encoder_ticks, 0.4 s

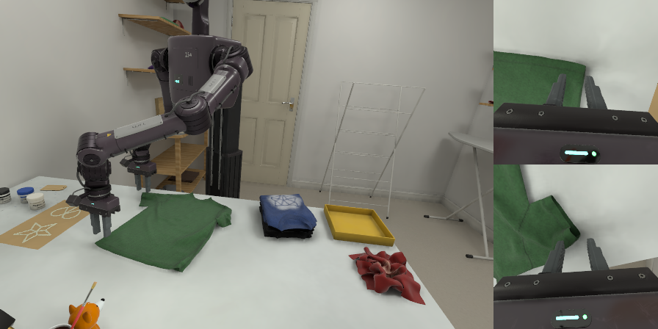R joints -13 6 -21 104 -56 -89 55, 302 -74 48, 0 0 -100, 40 -92 0, 35. L joints 57 16 -78 51 -68 -27 139, 550 122 48, 5 2 -100, 39 -92 0, 30. Torso joints 827. Base. Camera 797 878 548, -74 -58 -34, -64 76 7
1895,2120,1812,3234,1407,1036,2671,35,2698,2230,1163,2626,1275,1737,3626,30,827,0,0,2048

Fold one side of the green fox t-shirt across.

1894,2120,1816,3234,1405,1036,2668,35,2698,2228,1163,2624,1275,1736,3627,30,827,0,0,2048
